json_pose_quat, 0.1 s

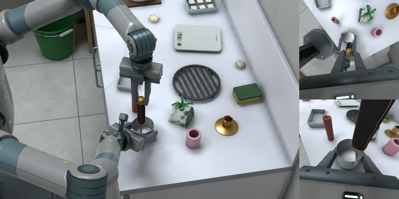R 599 -87 25, 52 63 -58, 77 -64 0, 79. L 583 -122 236, -1 0 -100, 92 -39 -1, 28. Camera 438 -1201 1495, 10 65 -76, 99 -15 1
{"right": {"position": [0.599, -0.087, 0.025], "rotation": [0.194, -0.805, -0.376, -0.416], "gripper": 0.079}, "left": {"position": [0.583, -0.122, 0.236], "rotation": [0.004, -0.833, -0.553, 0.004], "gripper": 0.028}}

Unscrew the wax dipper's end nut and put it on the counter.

{"right": {"rotation": [0.194, -0.804, -0.376, -0.418], "gripper": 0.069}, "left": {"position": [0.582, -0.122, 0.236], "rotation": [0.003, -0.640, -0.768, 0.004], "gripper": 0.001}}
